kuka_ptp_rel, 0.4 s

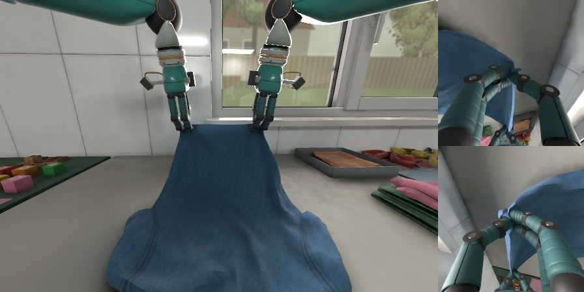R joints 111 55 -78 91 88 -77 -118, 595 -104 953, 26 9 -96, -96 0 -26, 0, tips 0 -4 142, 12 7 145, -12 7 145. L joints 112 52 -78 89 88 -77 -118, 599 90 952, 26 -8 -96, 96 -1 27, 0, tips 0 5 142, 12 -7 146, -12 -5 145. Torso joints 423. Base. Head 0 15. Camera 195 0 1004, 97 0 -26, 0 -100 0

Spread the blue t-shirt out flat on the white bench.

R: PTP_REL {A1 -1.91, A2 -3.24, A3 -2.09, A4 -6.85, A5 -2.18, A6 4.75, A7 -3.62}
L: PTP_REL {A1 -2.58, A2 -3.55, A3 -0.99, A4 -6.99, A5 -3.21, A6 3.66, A7 -3.59}
